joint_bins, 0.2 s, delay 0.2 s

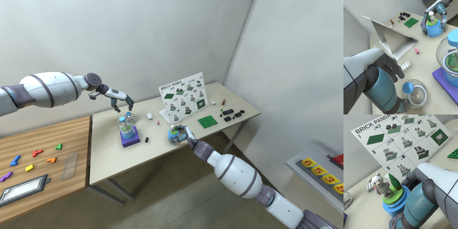R joints 30 37 -48 111 3 -30 107, 619 12 35, 23 83 -50, 96 -26 0, 72, tips 22 10 153, 29 100 155, 6 103 154. L joints 99 59 -101 80 123 -51 -62, 741 372 141, 0 0 -100, -39 92 0, 55, tips 21 -20 153, 33 -95 155, 9 -96 154. Torso joints 532. Head 3 45. Camera 155 4 691, 71 4 -71, 5 -100 0

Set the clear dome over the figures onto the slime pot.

128 128 128 128 128 128 128 122 128 128 128 128 128 128 128 128 128 123 126 129 126 128 131 126 108 128 126 128 128 129 128 128 129 128 128 128 128
